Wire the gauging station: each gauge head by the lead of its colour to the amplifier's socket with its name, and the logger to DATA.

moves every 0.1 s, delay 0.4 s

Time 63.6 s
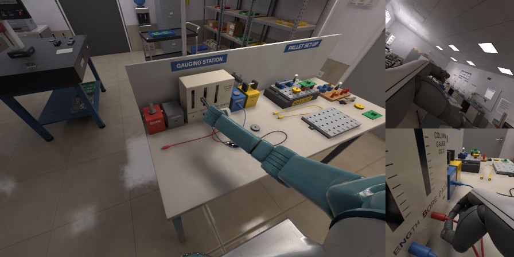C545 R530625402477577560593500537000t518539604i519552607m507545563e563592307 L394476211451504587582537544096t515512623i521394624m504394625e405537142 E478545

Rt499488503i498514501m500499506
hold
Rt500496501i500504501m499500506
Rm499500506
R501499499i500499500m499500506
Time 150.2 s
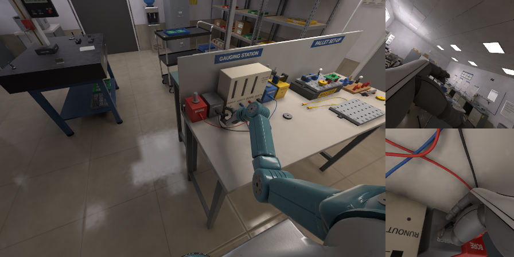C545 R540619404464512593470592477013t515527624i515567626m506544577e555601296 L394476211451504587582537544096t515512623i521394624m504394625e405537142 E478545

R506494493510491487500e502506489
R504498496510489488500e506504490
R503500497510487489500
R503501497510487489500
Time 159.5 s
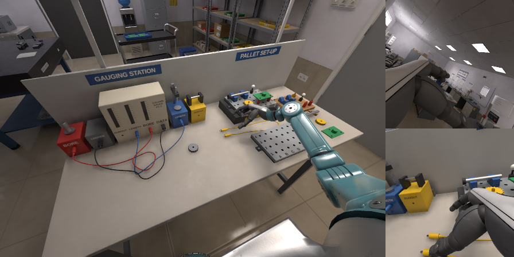C545 R551616384423563492490500599053t515499624i515591625m506544574e594590292 L394476211451504587582537544096t515512623i521394624m504394625e405537142 E478545

R500501500t501511497i501494499
Rt500507499i500495500
Rt500502499i500496500
Ri500497500
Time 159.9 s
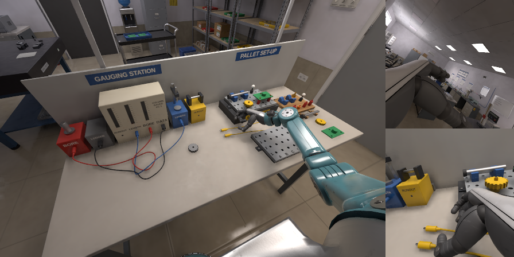C545 R551622384423563490487500599030t516515610i516576609m506544574e591591294 L394476211451504587582537544096t515512623i521394624m504394625e405537142 E478545

hold
Rt500503500
Rt500500501
R497501501500499499500t501505499i501494498m500500498
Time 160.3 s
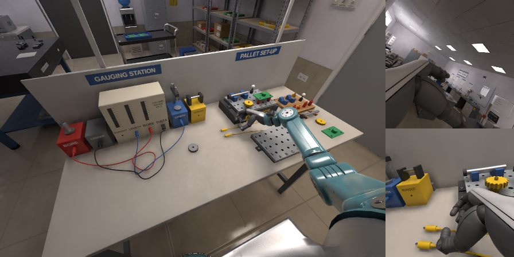C545 R551623384423563490487500599017t517524606i517568608m506544574e591591294 L394476211451504587582537544096t515512623i521394624m504394625e405537142 E478545

R493503501501498496500t500502500i500499500m500499500
R486506503502495493500t501506498i501496498m500500499
R478509504502493489500t500500501i499503501m500500501
R472511505502492488500
R469511507503491487500t500498501m500501503
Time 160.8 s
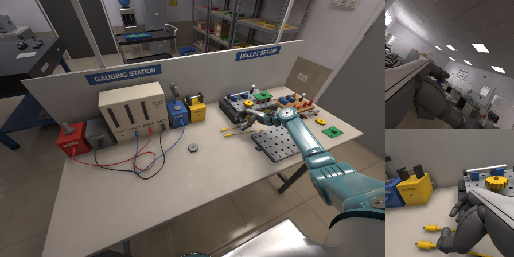C545 R551623384423563490487500599015t517525606i517567608m506544574e591591294 L394476211451504587582537544096t515512623i521394624m504394625e405537142 E478545

R475515506501491489500i500501500m500502503
R486513502501495494500m500501501
R494511497
R499507494
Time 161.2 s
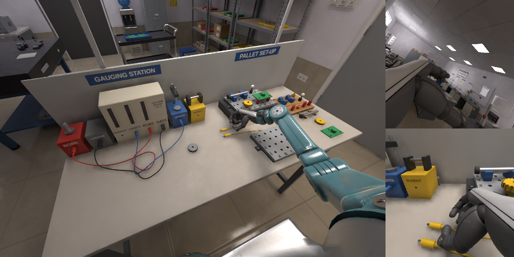C545 R544626385433573486479499598011t517528606i517566607m507542572e588590298 L394476210451504587582537544096t515512623i521394624m504394625e405537143 E478545

R501503493
R502502492
R502504494t500505500i501495500
R500508498
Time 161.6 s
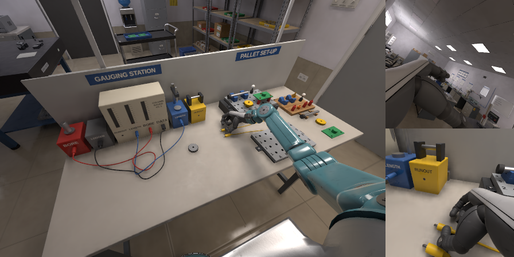C545 R537632386442580483471500596013t517527606i517567608m506543574e583590301 L394476211451504587582537544096t515512623i521394624m504394625e405537142 E478545

R499510500i500495500
R499510500i500495500
Rt497501500i500495500
R501506498t497500500i500495500
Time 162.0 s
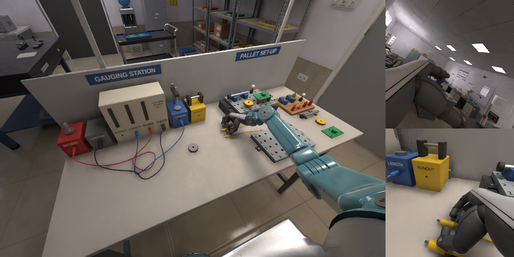C545 R538632384442580483471500596011t518528606i518566608m506543574e585591299 L394476211451504587582537544096t515512623i521394624m504394625e405537142 E478545

R501501499t499500499i500498499
Rt500506497i501494496m500500498
Rt501511494i502490493m500500497
Rt502513494i502489494m500500497
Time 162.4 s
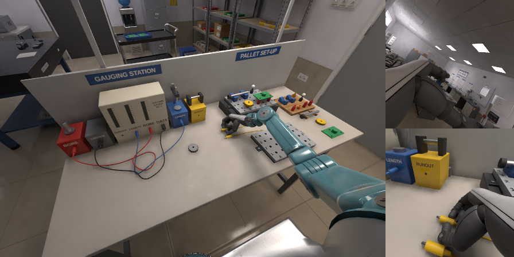C545 R538635384443580482471501596003t518533606i518559608m506543574e584591299 L394476211451504587582537544096t515512623i521394624m504394625e405537142 E478545

Rt502513494i502488495m500500497
R501499500t501509496i501491497m500500497
R502492501t501506498i501494498m500500497
R503484501t501507497m500500497
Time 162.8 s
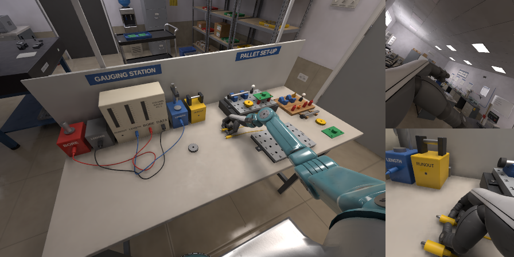C545 R538635384442580483471500596002t518534605i519557606m507544572e584592299 L394476211451504587582537544096t515512623i521394624m504394625e405537142 E478545

R502473502500502499500m500500497
R500468501500505499500m500500497
R496474501499511499500m500500497
R490483500499516499500t501509495i502492495
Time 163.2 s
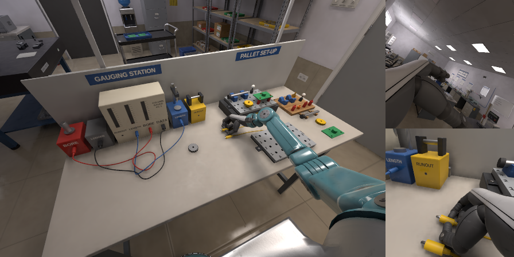C545 R538634383442580482471500596001t518534606i518557608m507544568e584591298 L394476211451504587582537544096t515512623i521394624m504394625e405537142 E478545

R487489499499518498500t501508496i501493496m500501498
R486489499499519498500t501509495i501491495
R486489499499519499500t502511494i502490494
R485490499499519499500t502513493i503488493
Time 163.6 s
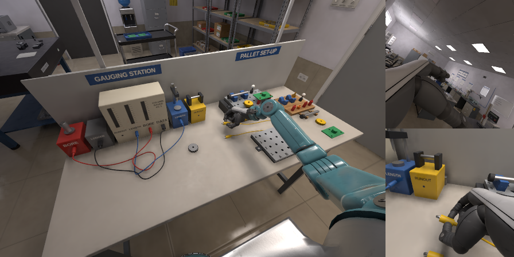C545 R538623384442581487479501598001t518534606i518557608m507544565e589590297 L394476211451504587582537544096t515512623i521394624m504394625e405537142 E478545

R485491499499519499500t502514492i503487492
R486491500500519498500t502516491i503486491
R487492500500519498500
R487494500499520498500t501512494i502489494
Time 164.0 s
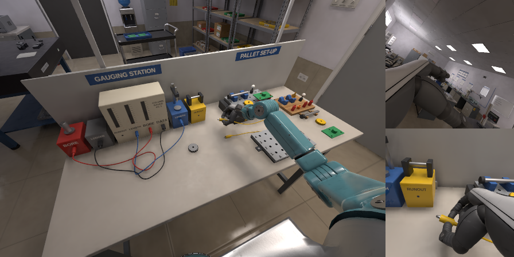C545 R533618384443582501505503600002t518534606i518557608m507545563e588592294 L394476211451504587582537544096t515512623i521394624m504394625e405537142 E478545

R487498499499520498500t501507496i501493496m500501499
R487500499499519498500t501507497i501493497
R487503499499519498500t501506497i501494497
R488505499499519498500
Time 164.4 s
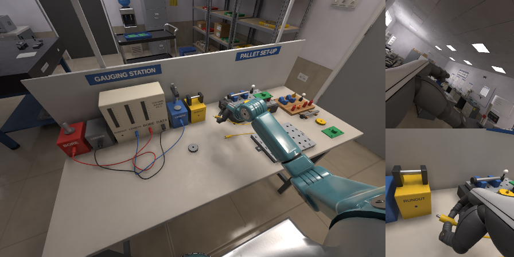C545 R527615385447583515532503595001t519535606i519557607m507545563e580597294 L394476211451504587582537544096t515512623i521394624m504394625e405537142 E478545

R488508498499519497500t501507496i502492496m500499501e472503503
R488508499499519497500t500506497i501493497
R487508499499519498500t501506497
R487508499499519498500i501493496
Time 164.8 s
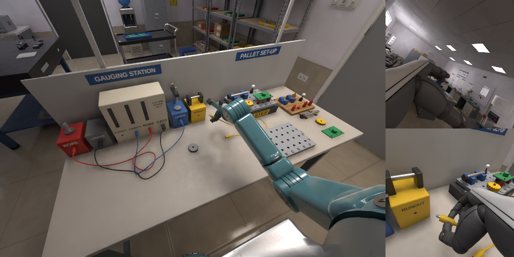C545 R522614385455585528557503582002t519534606i518557608m507546562e568601294 L394476211451504587582537544096t515512623i521394624m504394625e405537142 E478545

R487509498499518498500e474494507
R488509499499518498500e478491511
R489509503500516498500e478490511
R489510507500512498500e477490509
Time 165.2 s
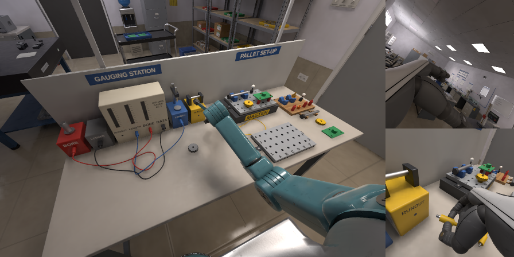C545 R518618385467587537577502563002t519534606i518558608m507545563e556601296 L394476211451504587582537544096t515512623i521394624m504394625e405537142 E478545

R492510509500507499500e482490508
R494509510e489492506
Re495496504
hold
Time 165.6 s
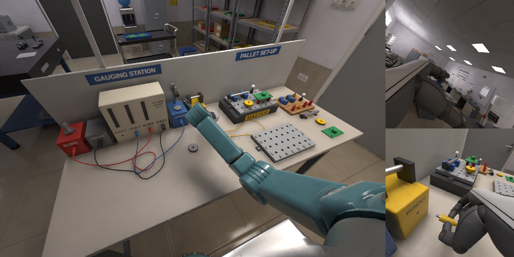C545 R513621385480588544591500542002t519534606i518557608m507545563e545598299 L394476211451504587582537544096t515512623i521394624m504394625e405537142 E478545

R500500500
hold
hold
R498500505499499500500t501510495i502490494
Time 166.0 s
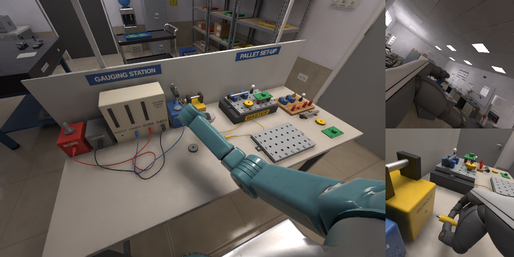C545 R510625388483588545593499536002t519534606i518557608m507545563e540595302 L394476211451504587582537544096t515512623i521394624m504394625e405537142 E478545

R496500510499498500500t501511495i502489494
R495499512t501512494i503488493
R496499511500498500500
R497499509
R498500506
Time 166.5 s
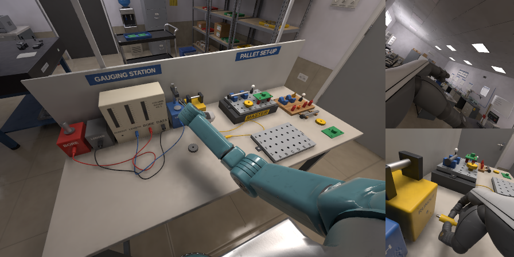C545 R510625390483588544593500537001t519534606i518557608m507545563e540595302 L394476211451504587582537544096t515512623i521394624m504394625e405537142 E478545

R497500505
R496499505500501501500
R495499507500502501500t502515493i503485492
R495499508500502500500t503518491i504483490
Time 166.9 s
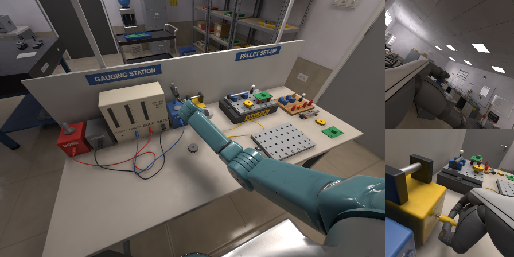C545 R508625394482588543592500539001t519534606i519557607m507545563e538592305 L394476211451504587582537544096t515512623i521394624m504394625e405537142 E478545

R494498508500502500500t503520489i504481488
R493498509501502500500t505522486i505479485
R495499507500502500500t505524484i506477483
R496498506t504525483i506476481
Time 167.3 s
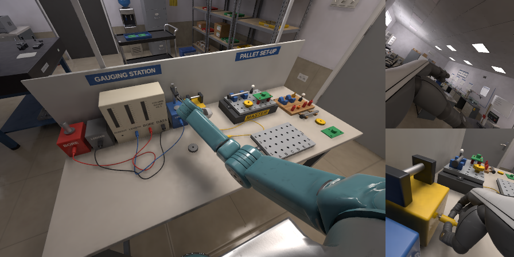C545 R507625395482588543593501537001t518535606i519557607m507545563e536590306 L394476211451504587582537544096t515512623i521394624m504394625e405537143 E478545

hold
hold
hold
R498499503
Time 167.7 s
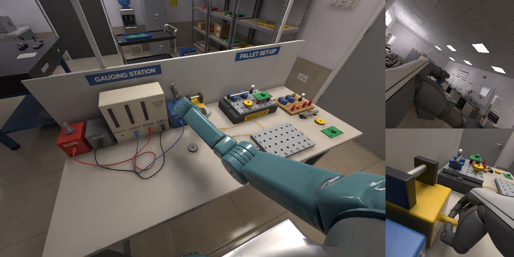C545 R506625397484589544594500534001t517535605i518557608m507545563e533588308 L394476211451504587582537544096t515512623i521394624m504394625e405537143 E478545

R499500501500500500500
R501500499
R501501498
R501501498
Rt503522485i505478484m500501499
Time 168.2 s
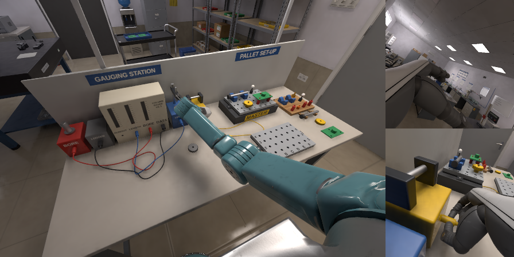C545 R507625397484589544594500534000t517536605i518558608m507545563e533588308 L394476211451504587582537544096t515512623i521394624m504394625e405537143 E478545

Rt503520487i505479486
Rt503523484i505478484
Rt504525482i506476482
Rt503525482m500499501
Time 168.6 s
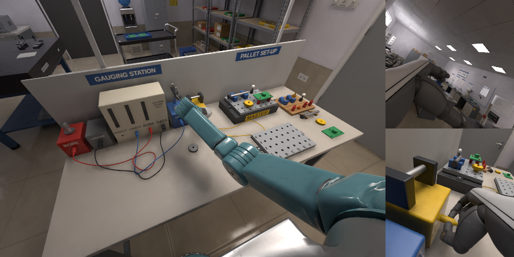C545 R507625396484589544594500534000t518536606i518557608m507545563e534588307 L394476211451504587582537544096t515512623i521394624m504394625e405537142 E478545

R500500500
Rt501514492i503486492
Rt501500500i500499500m500501499
Rt500499500i500501500
R500501501t500498500i500501500
Ri500501499
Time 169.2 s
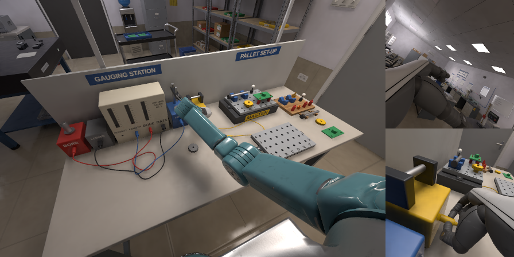C545 R507625396484589543594500534001t518535606i518557608m507545563e534588307 L394476211451504587582537544096t515512623i521394624m504394625e405537142 E478545

Rt500497500i500502500
Rt500492501i499508499m500499505
Rt500492501m500498507
Rt499497500i499504500m500499506
Rt500501499m500500506
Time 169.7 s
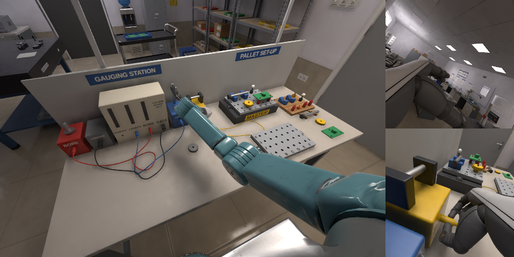C545 R507625396484589543594500534004t518533606i518559608m507546562e534588307 L394476211451504587582537544096t515512623i521394624m504394625e405537142 E478545

R501496497m500500505
R503490493m500499505
R507484490500498501500
R511480487500494502500
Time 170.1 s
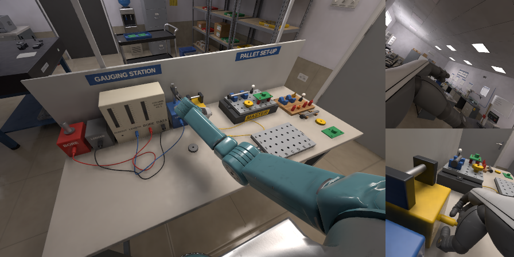C545 R507625396484589543594500534015t518525607i517567607m507544568e534588307 L394476211451504587582537544096t515512623i521394624m504394625e405537142 E478545

R516482488501490503500e533516493
R519490491502486504500e542515492
R520496494502483504500
R520498494502482505500
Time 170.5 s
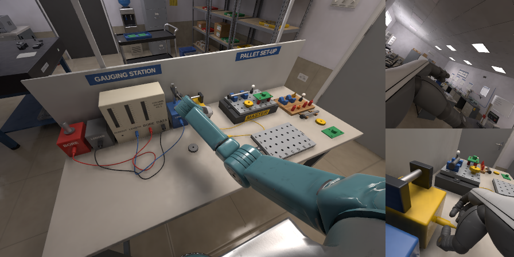C545 R508621394483589543594501535012t518527606i517566608m507543574e536590306 L394476211451504587582537544096t515512623i521394624m504394625e405537142 E478545

R520498494502482505500
R520498495503482505500
R520498495503482505500
R520498495502483505500
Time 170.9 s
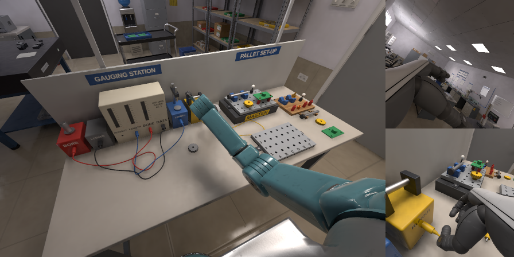C545 R514616390473587542587504549012t518527606i517566608m507543574e551596302 L394476211451504587582537544096t515512623i521394624m504394625e405537142 E478545

R520497496502483505500
R520498496502482505500
R520499495503482505500e540490489
R520501495503482505500
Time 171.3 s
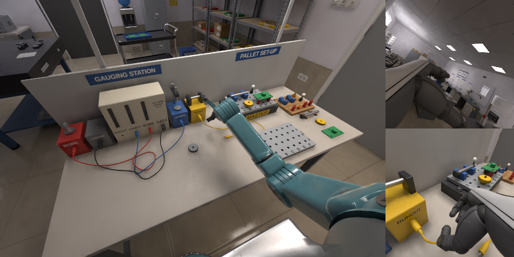C545 R523615387455582534569508572012t518527606i517566608m507543574e568600296 L394476211451504587582537544096t515512623i521394624m504394625e405537142 E478545

R520503495502482505500
R520504496502482505500
R519506495502483505500
R519507495502483505500
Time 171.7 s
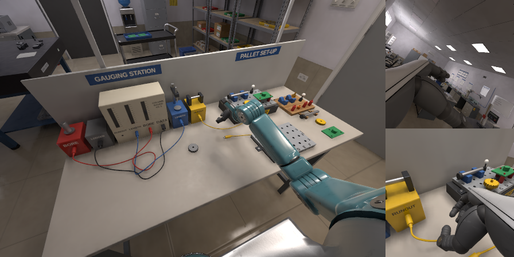C545 R530614385442578524548509587012t518527606i517566608m507543574e583597291 L394476211451504587582537544096t515512623i521394624m504394625e405537142 E478545

R519509496502482505500
R519510496502482505500
R519511496502482505500
R519511496502482505500
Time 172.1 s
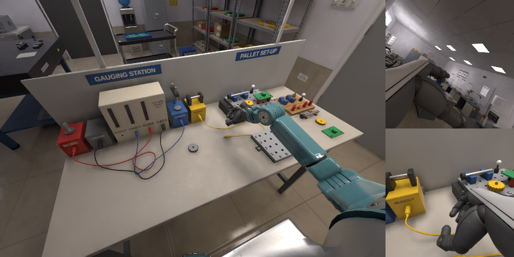C545 R538615382433573510524508597012t518527606i517566608m507543574e596591288 L394476211451504587582537544096t515512623i521394624m504394625e405537142 E478545

R517511496503483505500
R515511496503484505500
R512508497502487504500
R508505498501491502500
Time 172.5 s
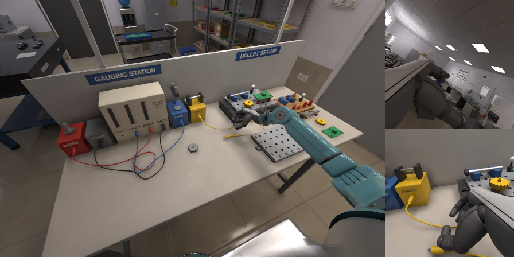C545 R546619380427568495498506600012t518527606i517566608m507543574e601587288 L394476211451504587582537544096t515512623i521394624m504394625e405537142 E478545

R505503498501494501500
hold
hold
R500500500
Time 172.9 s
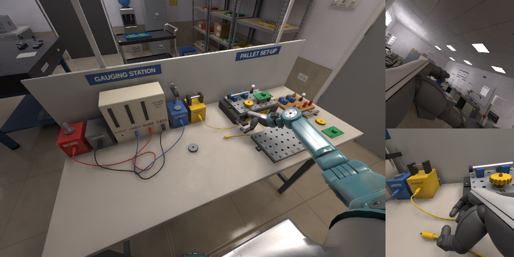C545 R553623378425563481476502597012t518527606i517566608m507543574e597587293 L394476211451504587582537544096t515512623i521394624m504394625e405537142 E478545

hold
R499501500
R493503497500501499500
R485506493501501497500
R476509489502502495500
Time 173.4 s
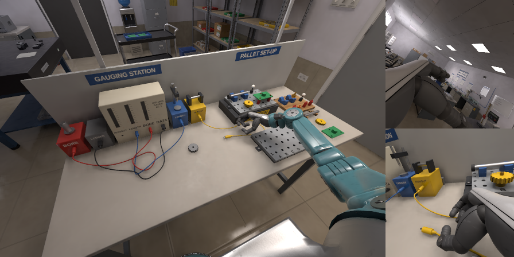C545 R554624377425563477471500596012t518527606i517566608m507543574e596587295 L394476211451504587582537544096t515512623i521394624m504394625e405537142 E478545

R471511488502502495500
R474514490501501496500
R482516493501501498500t500502501i501497500
R490516496t500505501i501495500
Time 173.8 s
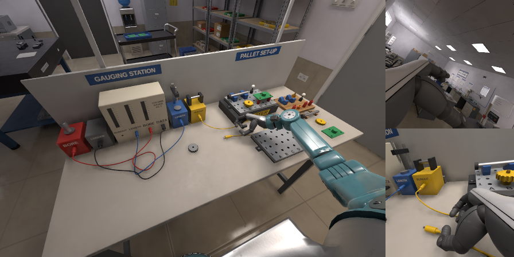C545 R550626376427565479472500596012t518527606i517566608m507543574e596588293 L394476211451504587582537544096t515512623i521394624m504394625e405537142 E478545

R495514498i501495500
R499509499500500499500i500495500
R500504500i500495500
R501503499t500502499i500495500
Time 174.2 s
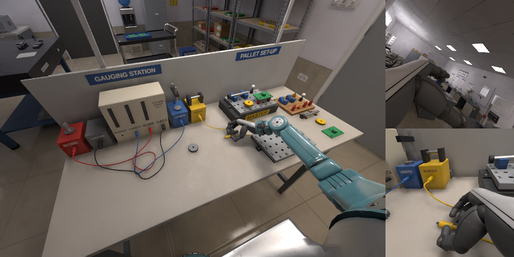C545 R541632372430569481474500597010t518528606i518565608m507543574e596592288 L394476211451504587582537544096t515512623i521394624m504394625e405537142 E478545

Rt500498499i500499499
R501502499t500504497i501496497m500500499
Rt501510495i502491495m500500497
Rt501514493i502488493
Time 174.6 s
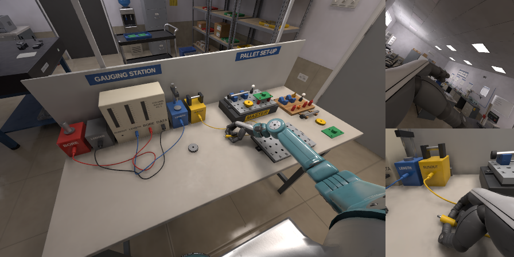C545 R540634372431570482474500597004t518532607i518559608m507543573e594593288 L394476211451504587582537544096t515512623i521394624m504394625e405537142 E478545

Rt501512494m500500497
Rt501512494i502489494m500500497
R501496500t501510495i502490495m500500497
R502489501t501510495m500500497
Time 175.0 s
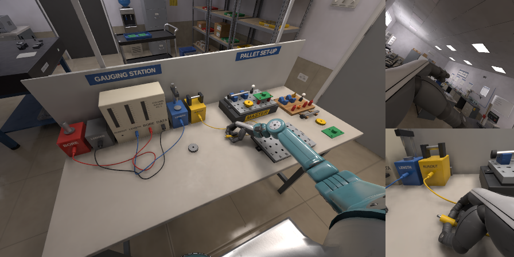C545 R541635372431570482474500597002t518533606i519557607m507544571e594593288 L394476211451504587582537544096t515512623i521394624m504394625e405537142 E478545

R503478502500501500500t500506498i501492497m500500497
R503469502500503500500i501493497m500500497
R500469502499508499500m500500497
R494477502498514497500i502492496m500501498e518487495
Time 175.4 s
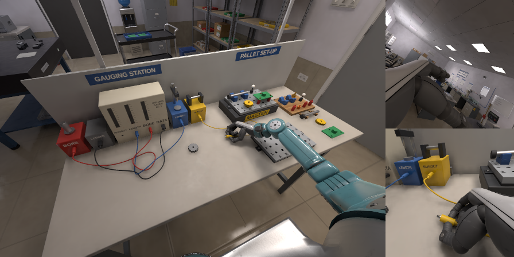C545 R541634372431570481474500597001t518534605i519557607m507544568e594593288 L394476211451504587582537544096t515512623i521394624m504394625e405537142 E478545

R490484502498517497500t501507496i502491495
R488486502498518497500t501509495i502490494
R487486502498518497500t501511495i502488493
R487486503498519497500t501512494i502487492
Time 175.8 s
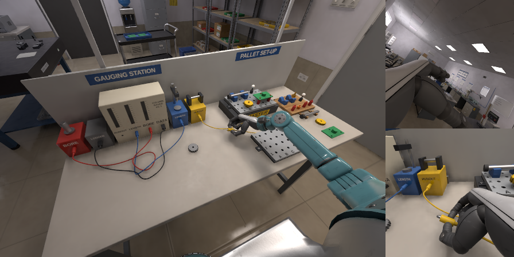C545 R541623373430571486482501598001t518534606i518557608m507544564e600589287 L394476211451504587582537544096t515512623i521394624m504394625e405537142 E478545

R487487503499519497500t502514493i503486491
R488487504499519496500t502515492i502485490
R488488504498519496500t503515492
R488490503498519496500
